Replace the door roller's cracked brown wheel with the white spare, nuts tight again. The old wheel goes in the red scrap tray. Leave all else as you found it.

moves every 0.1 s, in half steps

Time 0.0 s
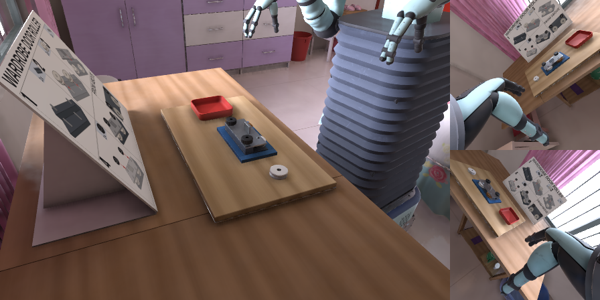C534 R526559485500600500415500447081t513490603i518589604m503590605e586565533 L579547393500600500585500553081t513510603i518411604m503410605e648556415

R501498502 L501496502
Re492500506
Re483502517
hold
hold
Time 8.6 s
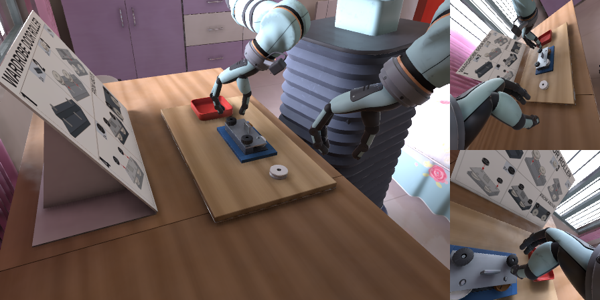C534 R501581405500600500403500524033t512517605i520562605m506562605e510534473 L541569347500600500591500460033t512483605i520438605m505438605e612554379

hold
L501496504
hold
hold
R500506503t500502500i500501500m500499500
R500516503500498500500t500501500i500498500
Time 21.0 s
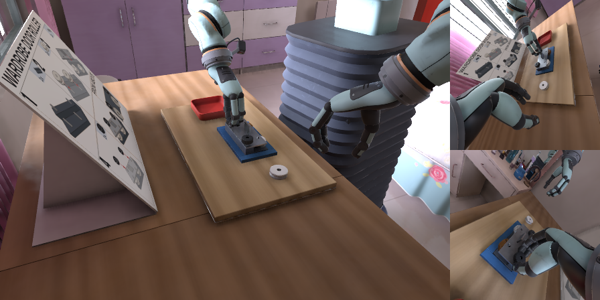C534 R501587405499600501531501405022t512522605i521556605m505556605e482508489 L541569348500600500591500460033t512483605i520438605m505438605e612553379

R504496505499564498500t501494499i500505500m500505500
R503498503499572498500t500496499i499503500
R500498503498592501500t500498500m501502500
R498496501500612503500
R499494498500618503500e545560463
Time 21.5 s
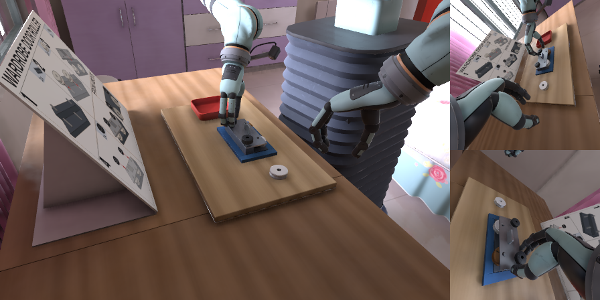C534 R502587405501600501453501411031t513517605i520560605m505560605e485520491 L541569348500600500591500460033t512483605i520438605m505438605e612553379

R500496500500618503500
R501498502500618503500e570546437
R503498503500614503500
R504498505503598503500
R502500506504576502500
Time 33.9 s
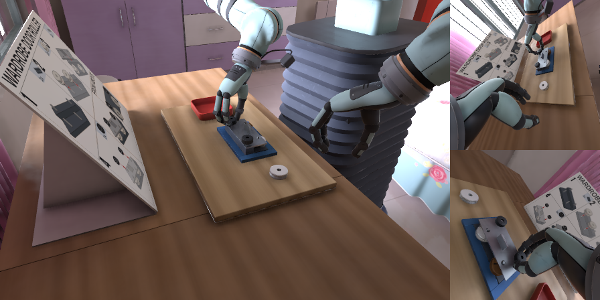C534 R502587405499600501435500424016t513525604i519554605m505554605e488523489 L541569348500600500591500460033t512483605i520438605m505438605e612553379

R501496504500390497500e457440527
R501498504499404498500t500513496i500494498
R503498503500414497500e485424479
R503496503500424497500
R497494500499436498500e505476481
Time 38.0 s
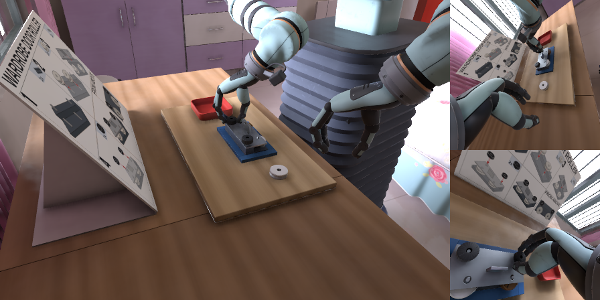C534 R502586405501600500403501522019t512524605i520555605m505556606e509531472 L541569348500600500591500460033t512483605i520438605m505438605e612553379

R500498503500494500500t501507498i499497499m500493498
R500498503500476500500t501511497i499495498m500492497
R503496503500456500500
R500496503500426500500t501511497i499495499m500493498e440484541
R500496503500398500500t500512497m499492498
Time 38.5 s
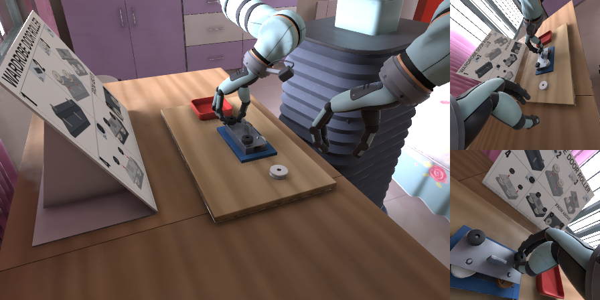C534 R502587405500600501401500488017t513525604i520554605m506554605e501530478 L541569348500600500591500460033t512483605i520438605m505438605e612553379

R501496502499388498500t500513496i499494499m499491497
R501498502499386498500t500515495i499493498e432454558
R503498503499384498500t501516495m500491496
R501498504500386497500
R503498503500396497500t500515495
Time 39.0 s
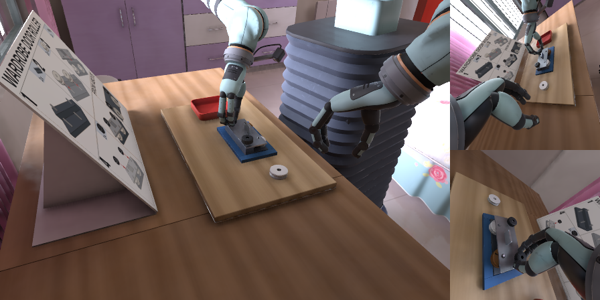C534 R502587405499600501464501407016t513526604i520553605m505554606e484518492 L541569348500600500591500460033t512483605i520438605m505438605e612554379

R503498503500410497500e481430490
R503498503500420497500
R498496501499430498500
R500496500497438500500e506518498
R500496500500440500500e512564511
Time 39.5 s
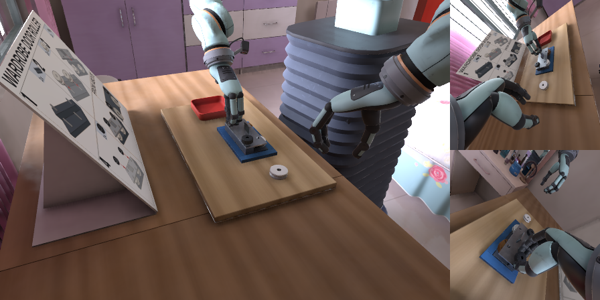C534 R502587405499600500536501407016t513525604i520553605m505553605e482507489 L541569348500600500591500460033t512483605i520438605m505438605e612553379

R501496502500450497500
R501496502499474498500
hold
Rt500514496i499496499m500493498
Rt500515495i499495498m500492497
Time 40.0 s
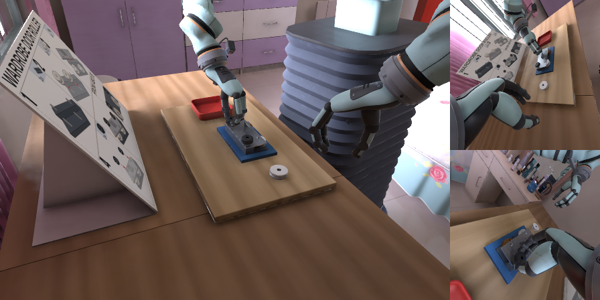C534 R501586405499600500556501417016t513525604i520553605m505553605e483514490 L541569348500600500591500460033t512483605i520438605m505438605e612554379

Rt500508497i500497499m500496498
R504496502500500497500t500501500i500499500m500499500
R504496502500512497500t500499500i500501500m500501500
R501496502500536500500t500499500i500502500m500502500
R500494503500554503500t500499500i500503500m500503500
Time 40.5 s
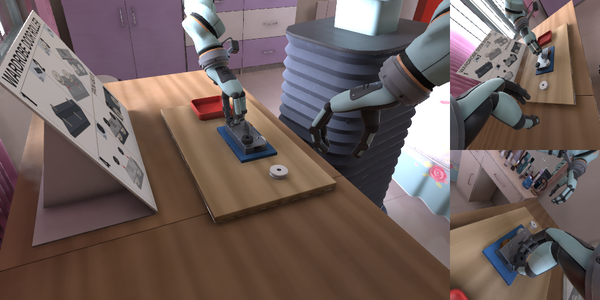C534 R502586405500600501545500411020t513522605i520554605m505555606e482512490 L541569348500600500591500460033t512483605i520438605m505438605e612554379

R501496504500560500500t500499500i500503500m500503500e492452491
R505498503500562497500t500496500i500505500m500505500e497512513
R505496503500566500500e504562530
R498496504498584501500
R496496501498606501500i500502500
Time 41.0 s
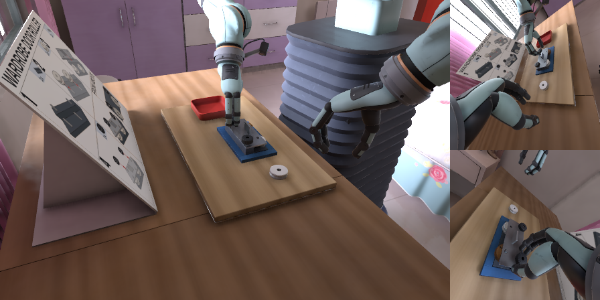C534 R502586405501600501483501402029t513518605i520560605m505560606e483516493 L541569348500600500591500460033t512483605i520438605m505438605e612553379

R497496500500616503500
R500496500500618503500e556556454
R501498502500618503500
R501498504501616504500
R502498506503604503500e580534437
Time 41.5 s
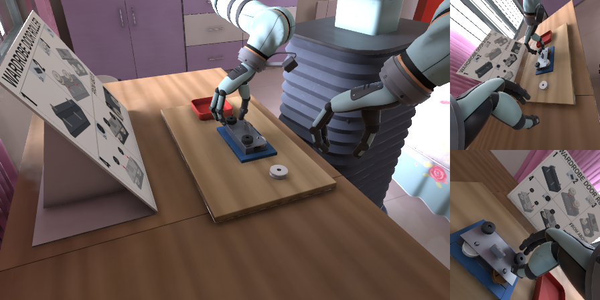C534 R502586404501600499404501471030t513518605i520561605m505560606e498531482 L541569348500600500591500460033t512483605i520438605m505438605e612553379

R504500505501586502500
R504502505501562502500e550500454
R502500506503540500500e526484466
R499498506503522500500
hold
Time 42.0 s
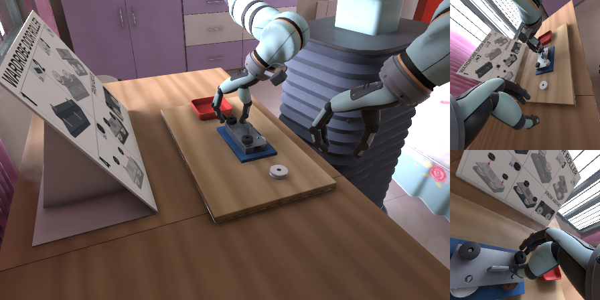C534 R502586405500600500403500523030t513518605i520561605m505560606e509532472 L541569348500600500591500460033t512483605i520438605m505438605e612553379

hold
hold
Rt500505500i500496500m500495500
hold
Rt500505500i500496500m500494500
R500496503500498500500t500505500i500496500m500494500
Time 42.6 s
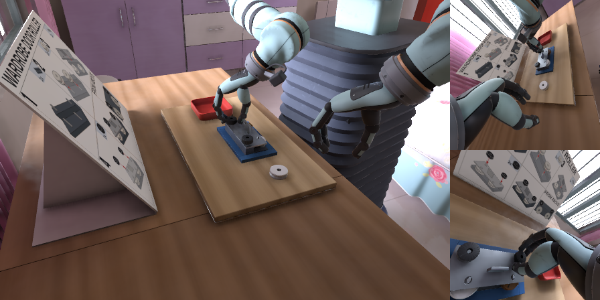C534 R502586405500600500403500524022t513522605i520557605m505556606e510532472 L541569348500600500591500460033t512483605i520438605m505438605e612553379

Rt500504500i500496500m500499499
R501496504498498501500t500499500i500496500
R503496503498498501500t500501499i500501500m500497499
R501496502500494500500t500508498i499498499m500494499
R501496502500476500500t501513497i499496499m500492498
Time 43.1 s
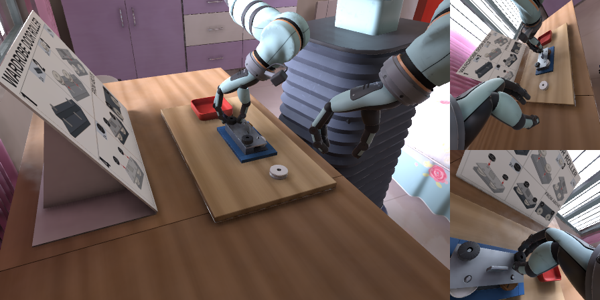C534 R502586405500600500402500521019t513524604i520555605m505555606e509532472 L541569348500600500591500460033t512483605i520438605m505438605e612553379

R501496504500456500500i499495499
R500496503500426500500t500511497e439484542
R500498503500398500500i499494498m500492497
R500498503500386497500t499513496e421460562
R500496503500384497500t500515495i499494498m500491496
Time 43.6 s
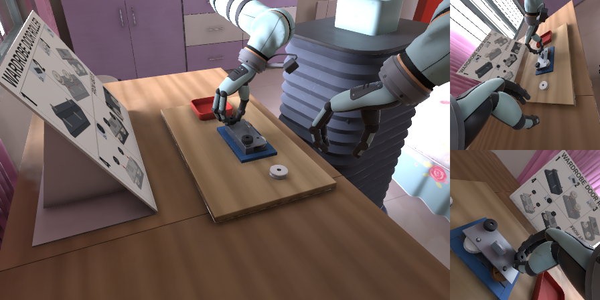C534 R502586405499600500415500447016t514525604i520554605m505554606e493526485 L541569348500600500591500460033t512483605i520438605m505438605e612554379

R503496503499386498500e441448551
R503498503499388498500
R503498503500398497500
R503498503500410497500e481430490
R503498503500418497500
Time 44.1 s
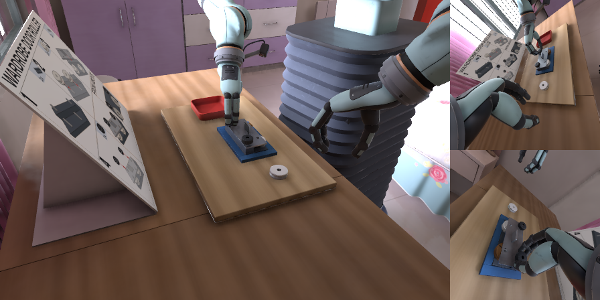C534 R502587405499600501499501400016t512526604i519554605m505555605e481510491 L541569348500600500591500460033t512483605i520438605m505438605e612554379

R498496501499432498500
R499496498499444498500e506516498
R500496500500444500500
R503496503499448498500
R503496503499468498500
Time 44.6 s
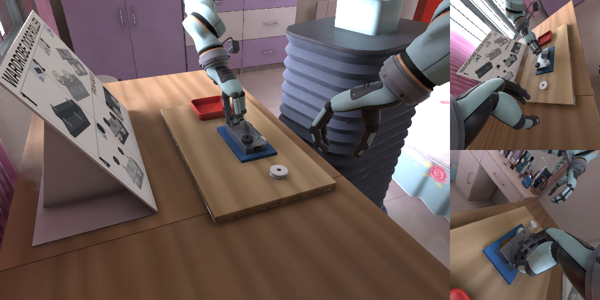C534 R502586405500600500552500415016t514525604i519553605m505553605e483512490 L541569348500600500591500460033t512483605i520438605m505438605e612553379

hold
hold
hold
R503496500t499511497i500496499m500494498
R503496500500506500500t500503500i500499500m500498500
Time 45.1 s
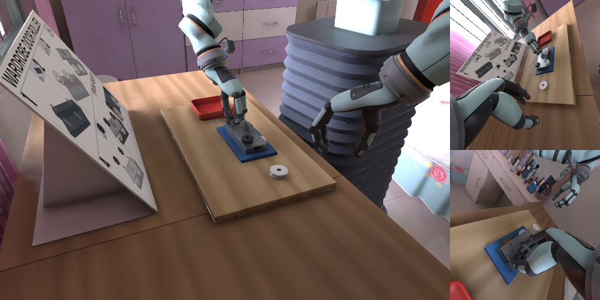C534 R502586405500600500556500417016t514525604i520553605m505553605e483514490 L541569348500600500591500460033t512483605i520438605m505438605e612553379

R503496500500526500500t500499500i500501500m500501500
R501494502501548502500t500499500i500502500m500502500
R500494503501558502500t501499500i500503500m500502500e493442485
R504496505500560500500t501499500i500503500m500502500e496484501
R505498503499560498500t500496499i500505500m500505499e497544525
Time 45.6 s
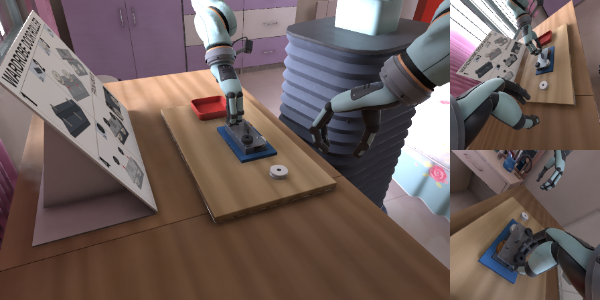C534 R502586405500600501518501402022t514522605i520556605m506556606e481505489 L541569348500600500591500460033t512483605i520438605m505438605e612553379

R501498502497568500500
R497496503498590501500t499497500m500504500
R498496501500610503500m500501500
R500496500500618503500
R501496502500620503500
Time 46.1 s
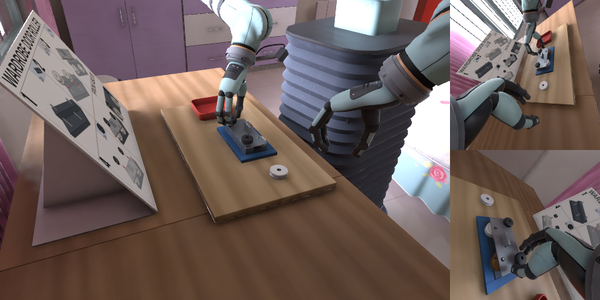C534 R502586405501600500435501424030t513518605i520560605m506561605e488523489 L541569348500600500591500460033t512483605i520438605m505438605e612554379

R500496503500618503500e572550439
R500498503500612503500i500500501
R501500504503598503500
R502500506504578502500e566512448
R502500506503554500500
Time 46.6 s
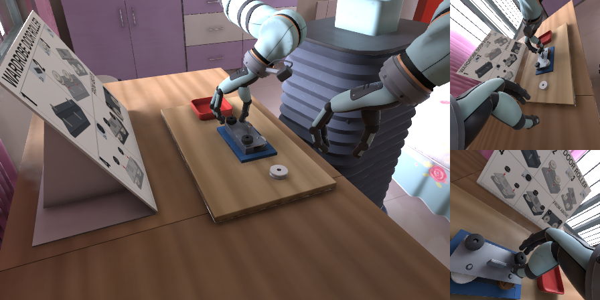C534 R502586404500600499400501509030t513518605i520560606m506561605e506532474 L541569348500600500591500460033t512483605i520438605m505438605e612554379

R502498506501532502500e524492475
R502498506501514502500
hold
hold
R500498503t500502500i500497500
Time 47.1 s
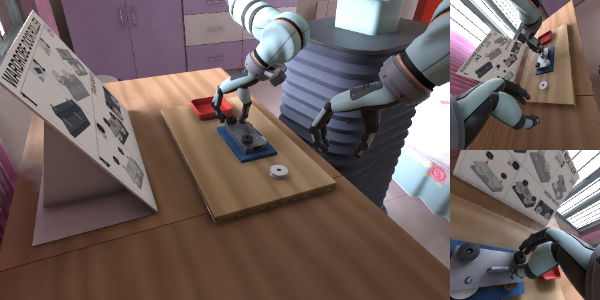C534 R502586405500600500403500524030t513518605i520560606m506561605e509531471 L541569348500600500591500460033t512483605i520438605m505438605e612553379

Rt500506500i500493500m500496501
R500496503
Rt500505499i500493499m500495500
R501496504499498498500t500505500m500494500
Rt500499500i500499500m500494500
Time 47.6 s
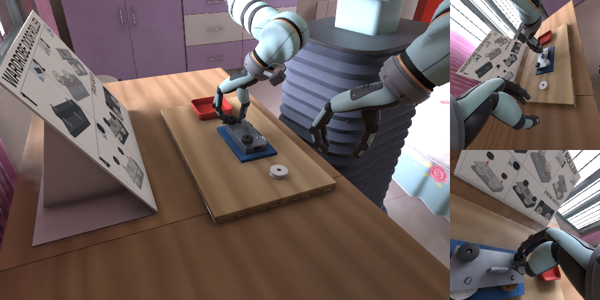C534 R501586405500600500403500523018t513523605i520554606m506555606e509531472 L541569348500600500591500460033t512483605i520438605m505438605e612553379

R501496504500498500500t499500500i500498500m500499500
R503496503500492500500t500507498i499495499m500498498
R503498503500476500500t501513496i499493497m499496497
R500498503500456500500i499493498m499495498
R500496503500426500500i499492498m500494498e443484541
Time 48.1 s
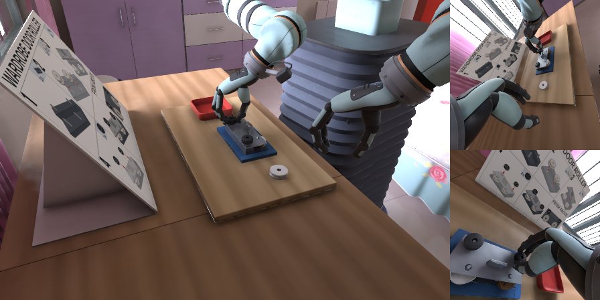C534 R502586404500600500400500497016t514525604i520553606m505554605e505531475 L541569348500600500591500460033t512483605i520438605m505438605e612553379

R500496503500400500500t500512497m500493498
R500496503499388498500t500513496i498491497e423462560
R501496504499384498500t500515495i498491497m500493497
R501496504499382498500t501516495m500493497e441450554
R501498504500386497500
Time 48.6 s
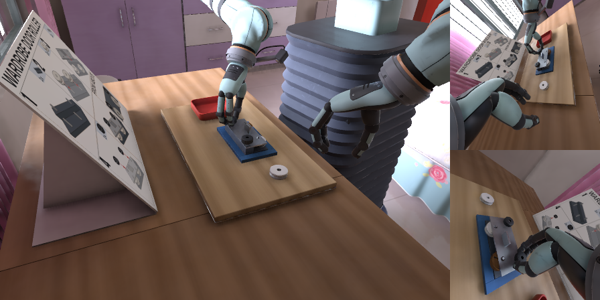C534 R502587405500600501455501411016t513525604i520552606m506554605e486521490 L541569348500600500591500460033t512483605i520438605m505438605e612553379

R501496504500398497500
R503498503499410498500e480430491
R503498503499418498500
R497496503499430498500
R497496500500440500500e506520498
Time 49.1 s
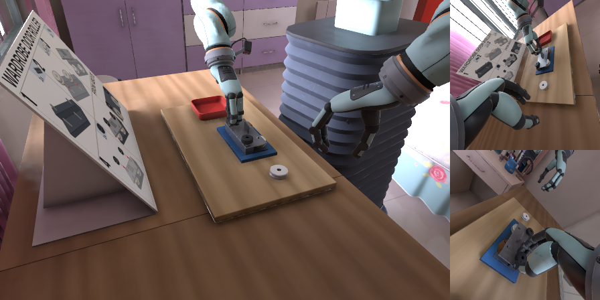C534 R501586405499600500530501405016t513525604i520552605m506554605e482504488 L541569348500600500591500460033t512483605i520438605m505438605e612554379

R499496498500442500500
R500496503500450497500
R500496503499472498500
R501496502
hold
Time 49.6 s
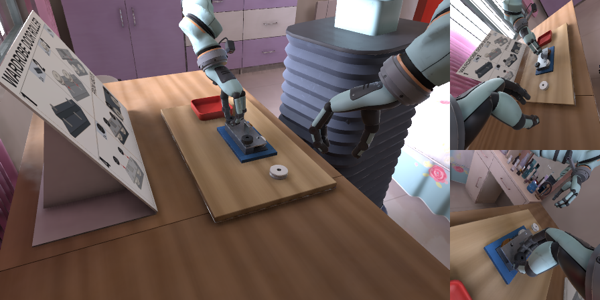C534 R501586405500600500556500417016t514525604i520552605m506553605e483514490 L541569348500600500591500460033t512483605i520438605m505438605e612554379

hold
R501496502499502498500t500510497i499495498m500496498
R503496503499506498500t500502500i500499500m500499500
R501494502500526500500t500499500i500501500m500501500
R501494502501548502500t500499500i500502500m500501500
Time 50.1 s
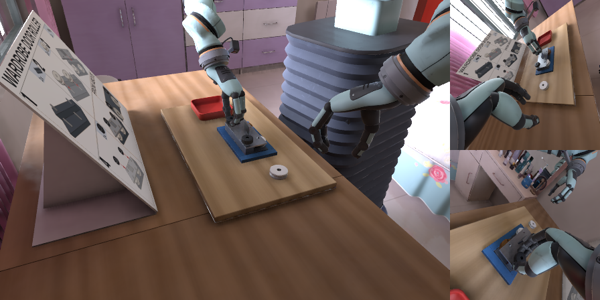C534 R501586405500600500544500410019t513523605i520553606m506555605e483512490 L541569348500600500591500460033t512483605i520438605m505438605e612554379

R501494504500558500500t500499500i500502500m500502500e493446488
R504496505499560498500t501498500i500503500m500503500e495490504
R505498503499562498500t500495500i500507500m500505500e499548527
R500498503500572500500m500505500
R497496503501594502500t499498500i500504500m500503500
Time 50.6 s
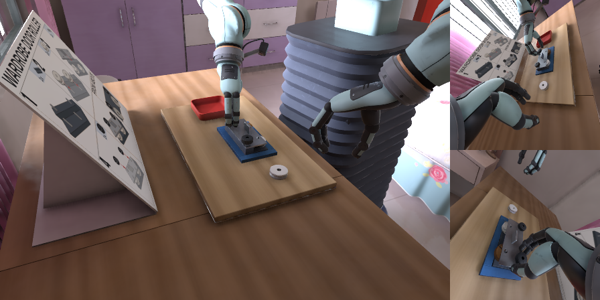C534 R502586405501600501482501402030t513518605i520561606m506561605e482513493 L541569348500600500591500460033t512483605i520438605m505438605e612554379

R498496501500612503500t499499500
R500496500498618504500
R500496500500618503500
R501496502500618503500
R501498504500612503500e582540436
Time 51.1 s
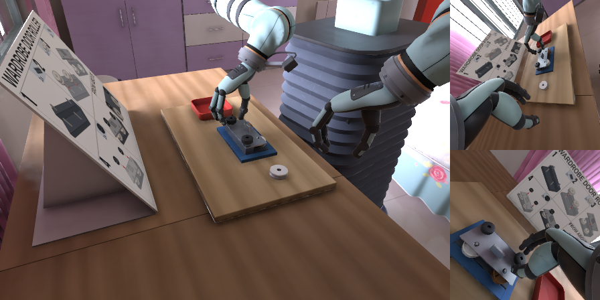C534 R502586404501600499404501472031t513518605i520561606m506561605e496530483 L541569348500600500591500460033t512483605i520438605m505438605e612554379

R502500506503596503500
R502500506504574502500
R504502505503550500500e538494461
R504500505501530502500
R501498504501514502500e507488486
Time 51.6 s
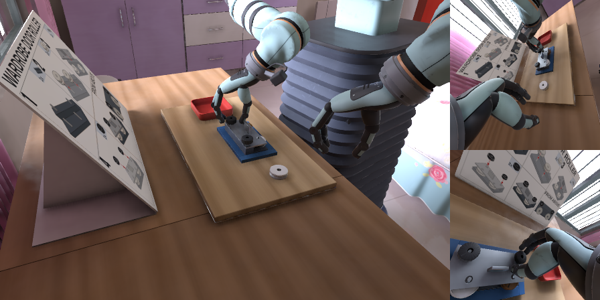C534 R502586404500600500403500524031t513518605i520561606m506561605e509532472 L541569348500600500591500460033t512483605i520438605m505438605e612554379

hold
R501496504
hold
Rt500505500i500494500m500495500
Rt500506500
R499496506i500493500m500495500
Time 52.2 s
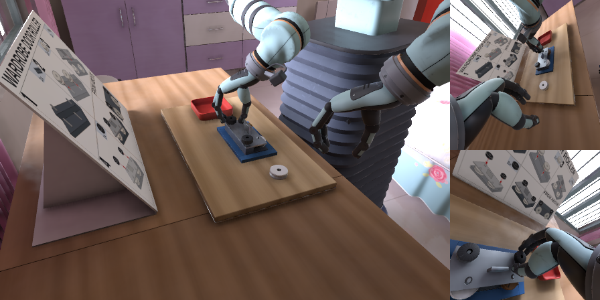C534 R502586405499600500403499524024t513521605i520557606m506558605e509531471 L541569348500600500591500460033t512483605i520438605m505438605e612553379

R499496506500498497500t500505500i500493500m500495500
Rt500504500i500499500m500495500
Rt500499500m500497500
R501496502498498501500t500506498i499494498m500498498
R501498502498496501500t501512496i498491497m499495497
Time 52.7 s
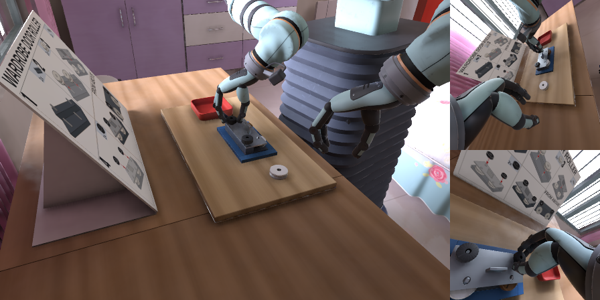C534 R501586405500600500403500523019t513523605i521554606m506554606e508531472 L541569348500600500591500460033t512483605i520438605m505438605e612553379

R503498503500488500500t501513497
R501496504500472500500t501512497
R501496504500448500500t500512497i499492498
R500496503500416500500t500513496i499491498m500494498
R500496503500394500500t500515495i499490497e425468556
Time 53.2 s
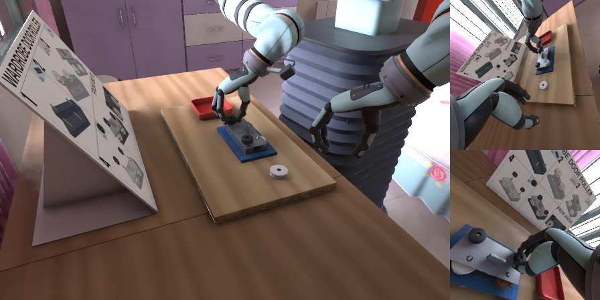C534 R502586405500600500402500482016t513525604i520553606m505554605e500530479 L541569348500600500591500460033t512483605i520438605m505438605e612554379

R501496504502386499500t501516495m500493498
R500496503500384497500m500493497e433452557
R500496503500384497500
R501498504499390498500e457444533
R501498504497402497500
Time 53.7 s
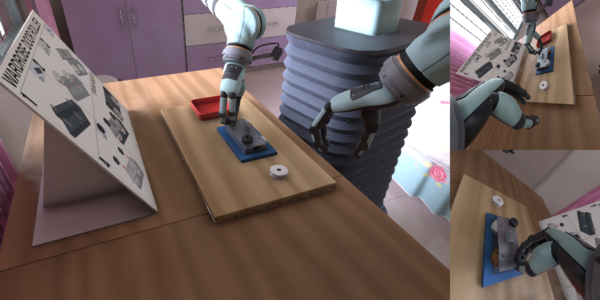C534 R502586405499600501469501405016t512525604i521552605m505554605e483517492 L541569348500600500591500460033t512483605i520438605m505438605e612554379

R503498503499412496500
R501496504500422497500e496424467
R497496503500434500500e504464476
R497496500500442500500e508536504
R501496502499442498500
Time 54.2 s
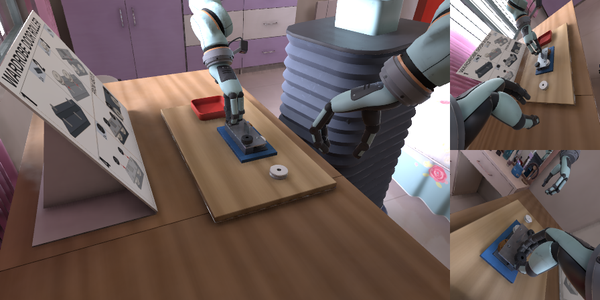C534 R502586405499600501538501408016t512525604i521552605m505554605e482508489 L541569348500600500591500460033t512483605i520438605m505438605e612553379

R500494503499456498500
R501492502499480498500
R501492502
R503490503
R503490503
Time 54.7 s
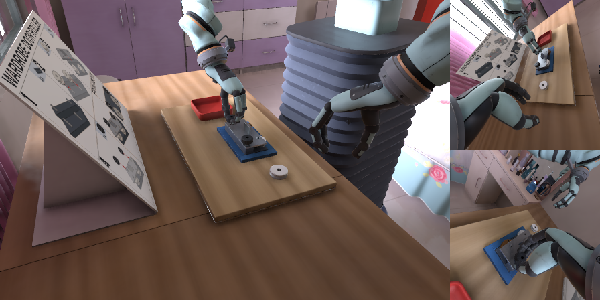C534 R502585405500600500556500417016t512525604i521552605m505554605e483513490 L541569348500600500591500460033t512483605i520438605m505438605e612553379

R500492503t504515495m500492497
R500492503
hold
hold
hold
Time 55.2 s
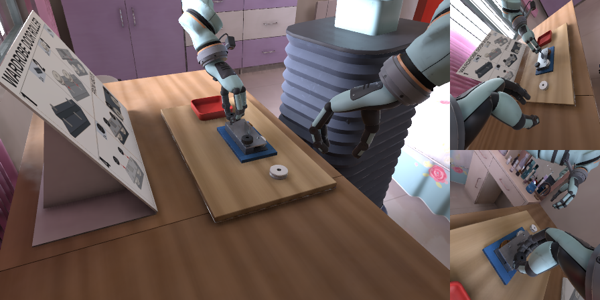C534 R502584405500600500556500417016t513525604i521552605m506554605e483513490 L541569348500600500591500460033t512483605i520438605m505438605e612553379

R501488502
R498480501500502500500
R490482500500518500500
R481486495500536500500
R468494490500548500500
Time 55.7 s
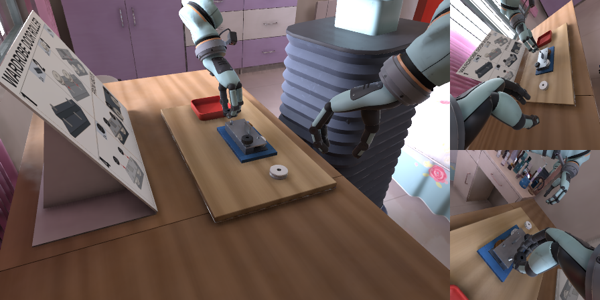C534 R499581404500600500544500410016t513525604i521552605m506554605e481508491 L541569348500600500591500460033t512483605i520438605m505438605e612553379

R457500486500558500500
R456504487498564501500
R460508489498568501500
R472516492500568500500
R481524492498568501500
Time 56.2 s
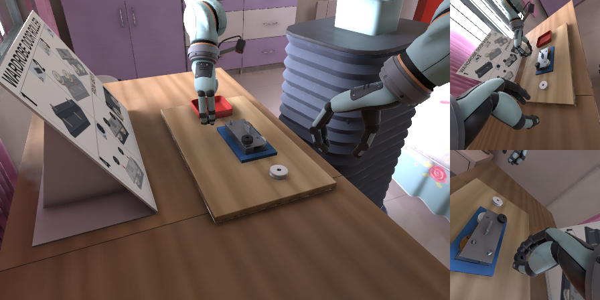C534 R489584400501600501485501401016t514525604i521552605m506553605e482503486 L541569348500600500591500460033t512483605i520438605m505438605e612553379

R487530497500566503500
R496530501500560503500
R500524503500548503500
R501518502500534503500t501516495m499494498
R503514503498518501500
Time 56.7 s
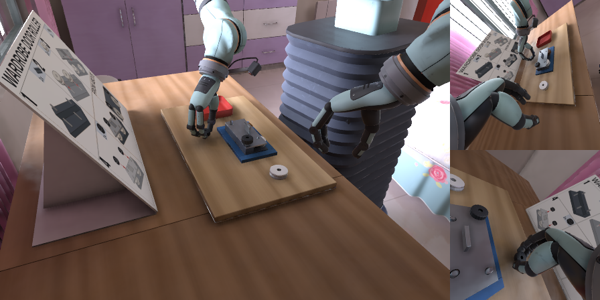C534 R487592399500600500440501420016t514525604i521552605m505554605e487514484 L541569348500600500591500460033t512483605i520438605m505438605e612553379

R501510504498506501500
hold
hold
R501498502
hold
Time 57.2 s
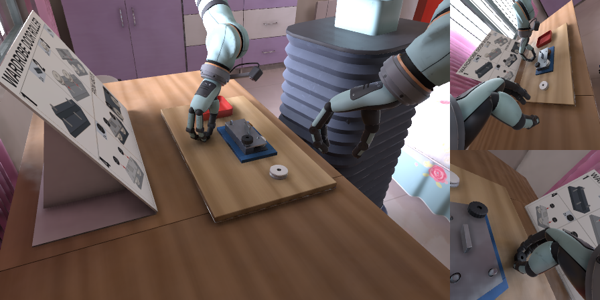C534 R487593399500600500438500422016t513525604i521552605m505554605e488516484 L541569348500600500591500460033t512483605i520438605m505438605e612553379

Rt501512496i498494498m500495498
Rt500504499i499498499m500498499
Rt500499500i500501500m500501500
R501496504t500499500m500501500
Rt500499500i500502500m500502500
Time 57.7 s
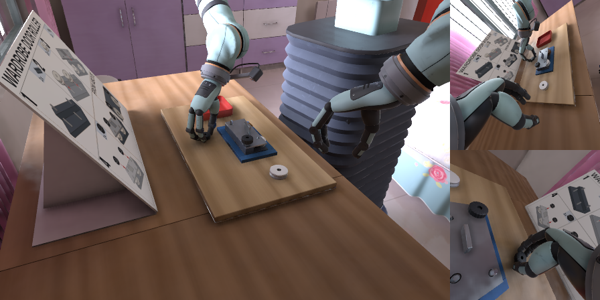C534 R487593399500600500438500422019t512523604i521554605m505555605e488516484 L541569348500600500591500460033t512483605i520438605m505438605e612553379

Rt500498500i500502500m500503500
R501496502t500495500i500507500m500506500
Rt500494500i500508500m500506500
R501494502
R500486503i499503500
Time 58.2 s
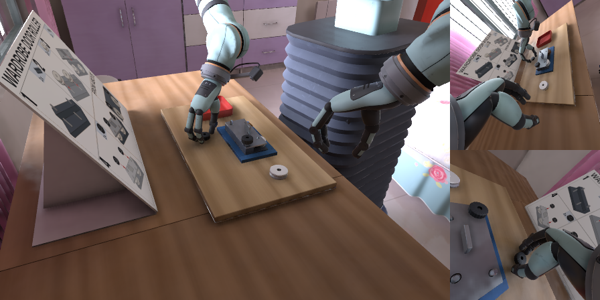C534 R487593399500600500438500422032t512517604i521562605m505562605e488516484 L541569348500600500591500460033t512483605i520438605m505438605e612553379

R500478503
R503464503e492474499
R501450504
R501442507
R502440509 L498496504500502500500
